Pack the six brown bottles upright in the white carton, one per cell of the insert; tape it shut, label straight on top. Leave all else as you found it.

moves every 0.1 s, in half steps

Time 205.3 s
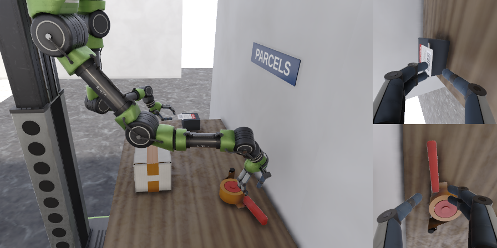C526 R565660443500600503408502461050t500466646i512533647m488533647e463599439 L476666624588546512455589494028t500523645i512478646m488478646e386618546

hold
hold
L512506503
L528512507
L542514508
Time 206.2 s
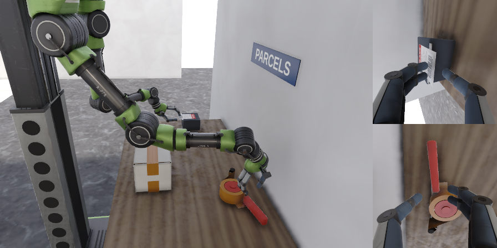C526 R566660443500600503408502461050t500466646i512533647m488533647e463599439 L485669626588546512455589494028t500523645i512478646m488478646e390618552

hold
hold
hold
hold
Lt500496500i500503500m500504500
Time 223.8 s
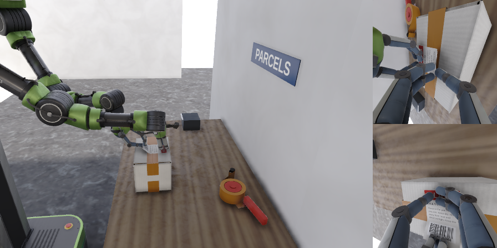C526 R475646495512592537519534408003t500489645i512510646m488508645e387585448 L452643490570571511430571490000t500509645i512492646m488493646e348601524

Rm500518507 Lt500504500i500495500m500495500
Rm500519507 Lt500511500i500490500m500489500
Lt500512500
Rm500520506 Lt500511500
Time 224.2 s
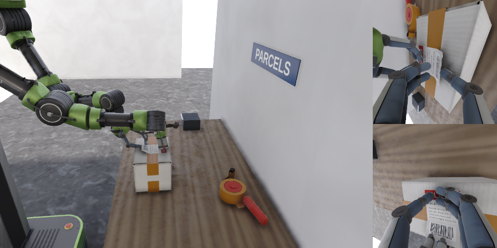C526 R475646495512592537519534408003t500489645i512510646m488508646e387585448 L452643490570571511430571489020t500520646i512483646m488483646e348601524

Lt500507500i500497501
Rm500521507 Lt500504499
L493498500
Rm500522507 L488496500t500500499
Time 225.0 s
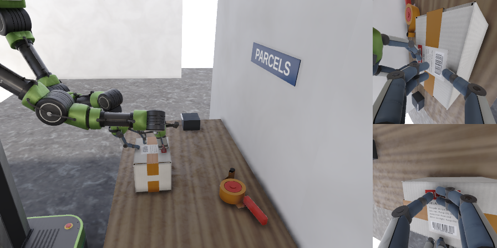C526 R475645495512592537519534408004t500489645i512510646m488509646e387585448 L450642490570571511430571489024t500522645i512481647m488481646e347602524

Rm500523506 L487496499t500497500
Rm500523506 L485496498
Rm500524506 L476494497
L472492497
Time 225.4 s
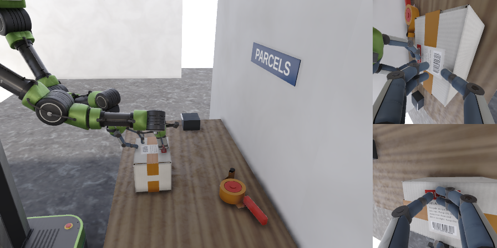C526 R475645495512592537519534408004t500489645i512510646m488509646e387585448 L448642489570571511430571489022t500520645i512481647m488481646e345603525

hold
Rm500525506 L487496499
hold
hold
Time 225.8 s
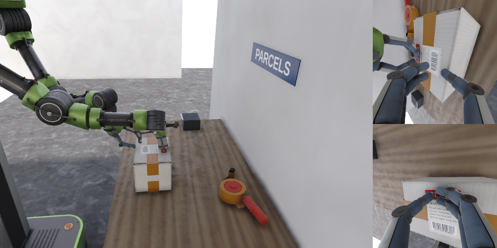C526 R475645495512592537519534408004t500489645i512510646m488509646e387585448 L445641489570571511430571489022t500520645i512481647m488481646e343604525

Rm500525506
Rm500526506
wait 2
Rm500526506 L500500500
L501500498
hold
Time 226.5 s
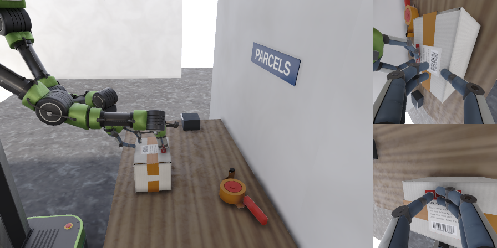C526 R475645495512592537519534408004t500489645i512510646m488510646e387585448 L445641489570571511430571489022t500520645i512481647m488481646e343604525

Rm500527506
hold
hold
L479508499
Rm500527506 L458518496
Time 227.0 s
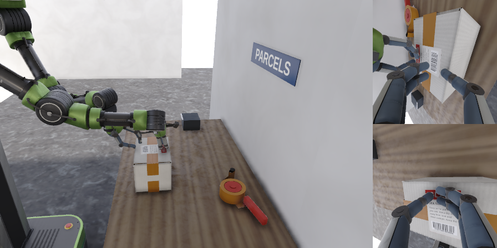C526 R475645495512592537519534408004t500489645i512510646m488510646e387585448 L445641488570571511430571489022t500520645i512481647m488481646e343604525

L440536492
Rm500528506 L435550492
L450566494
R489516498 L473574498
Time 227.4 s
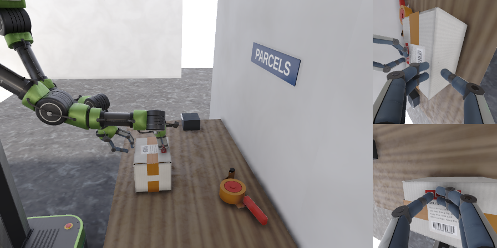C526 R475645495512592537519534408004t500489645i512510646m488510646e387585448 L437647487570571511430571489022t500520645i512481647m488481646e336609527

R479514497 L496566500
R468514495 L508552502
R453512493 L511532502
R444514492
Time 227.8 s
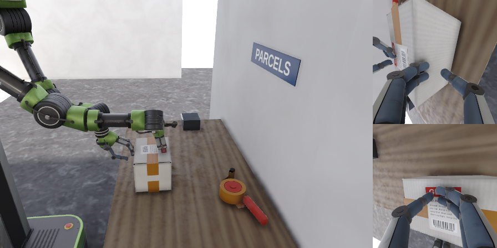C526 R472645495512592537519534408006t500489645i512510646m488513647e384588447 L436657487570571511430570490022t500520645i512481647m488481646e335609527

R438514491
R437516493m500523505
R437518493m500521505
R437518493m500520505
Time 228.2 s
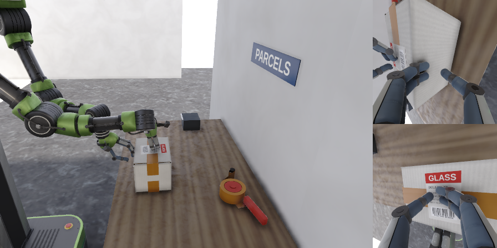C526 R466644494513592536520534408007t500489645i512510646m488515648e375596446 L436658487570571511430571489022t500520645i512481647m488481646e335609527

R437518493m500519505
R437518493m500518505
R437518493m500517504
R440518495m500516504
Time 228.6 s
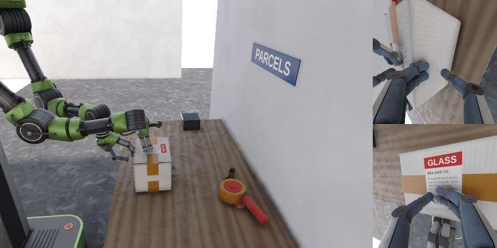C526 R457644492513592536520534408007t500489645i512510646m488515648e367602445 L436658487570571511430571490022t500520645i512481647m488481646e335609527

R454518496m500515504
Rm500515505 Li500500499
Rm500514505
Rm500514505
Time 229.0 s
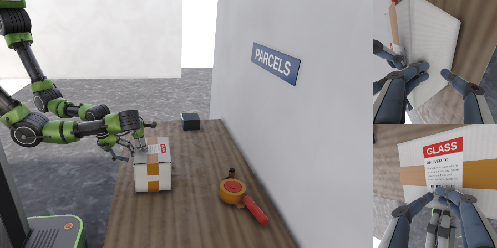C526 R452645491513592536520534408006t500489645i512510646m488513647e363605445 L436658487570571511430571490022t500520645i512481646m488481646e335609527

Rm500514505
Rm500514505 Li500499500
R492510502 L497496501
R495494501m500514505 L488482500
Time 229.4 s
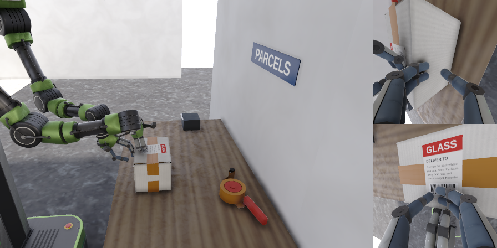C526 R452645491512592536520534408005t500489645i512510646m488512647e363605445 L436658487570571511430571490022t500520645i512481646m488481646e335609527

R498474499 L479460499
R514460485m500513504 L479432504
R532450466m500509502 L484410511499498497500
R544452442m500495498 L487408541501492494500
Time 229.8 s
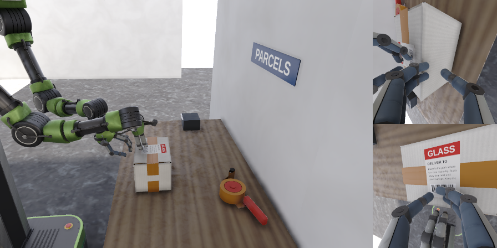C526 R453640490512592536519534408011t500489645i512510646m488524652e365604444 L434650488570571510430571489022t500520645i512481646m488481646e334610528

R549458422m500488496 L486418575503486490500
R550460404m500488496 L482434605504480489500
R550458392 L480442620505478487500
R547458386 L478448627505476487500
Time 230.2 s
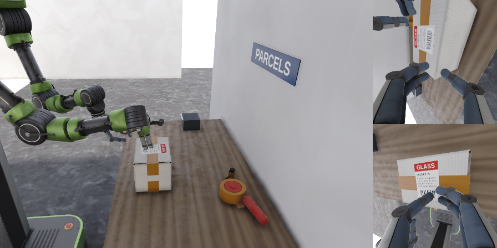C526 R461635478511592537519534408006t500489645i512510646m488513648e373599439 L432639498572568516434574486022t500520645i512481646m488481646e329612533

R544458382 L479450629505476487500
R546458380 L481452630504474486500
R546456380 L481454630505474484500
R545456385 L480454628505476484500
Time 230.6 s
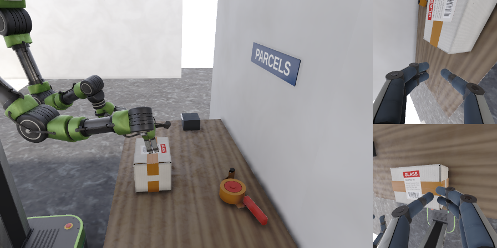C526 R469628458511592537519534408005t500489645i512510646m488511647e381591431 L429630521574561528443579479022t500520645i512481646m488481646e323615539

R541458392 L480456620505478487500
R534466408 L484462602504480489500
R526472429 L485470580503484490500
R515482455 L491482550
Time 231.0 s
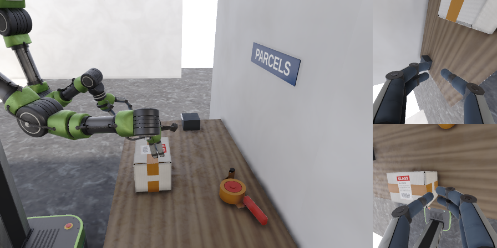C526 R475623444511592537519534408005t500489645i512510646m488511647e388582424 L426625536574556537450583475022t500520645i512481646m488481646e318616543

L494490526502494497500
hold
hold
hold
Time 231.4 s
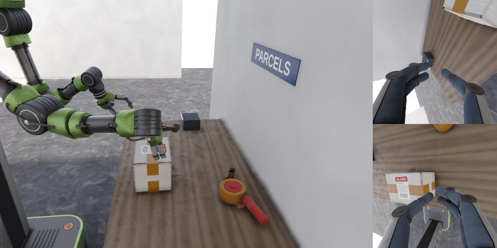C526 R477621439511592536519534408005t500489645i512510646m488511647e389580422 L425623541574554540452584474022t500520645i512481646m488481646e318616544

hold
hold
hold
R495498504 L496500502
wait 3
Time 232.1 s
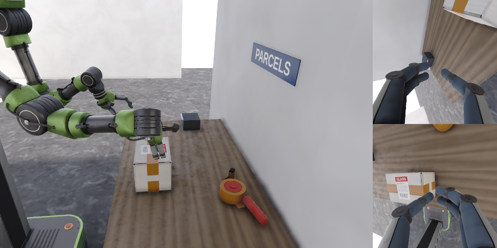C526 R477621440511592536519534408005t500489645i512510646m488511647e389580422 L425623541574554540452584474022t500520645i512481646m488481646e317616544

hold
Rt500491500i500509500m500508499 Lt500509500i500491500m500490500
Rt500483500i500517500m500516499 Lt500518500i500483500m500482500
Rt500479500i500521500m500521500 Lt500517500i500483500m500482500
Lt500511500i500489500
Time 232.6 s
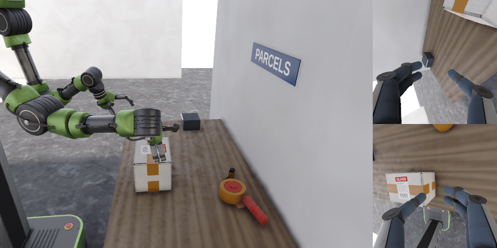C526 R477621440511592536519534408039t500471646i512527646m488527647e389580422 L425623541574554540452584474054t500536645i512465646m488465646e317616544

Lm500495500
hold
hold
hold
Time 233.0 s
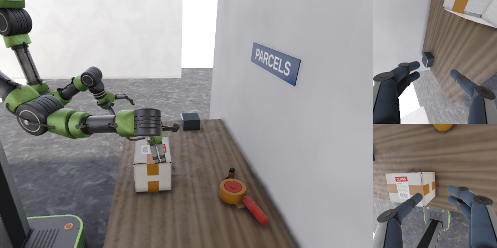C526 R477621440511592536519534408049t500466646i512533646m488533647e389580422 L425623541574554540452584474059t500539645i512463646m488463646e317616544

hold
hold
hold
hold
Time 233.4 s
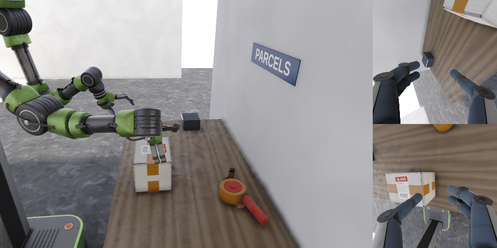C526 R477621440511592536519534408050t500466646i512533646m488533647e389580422 L425623541574554540452584474059t500539645i512463646m488463646e317616544

hold
hold
hold
hold
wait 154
done
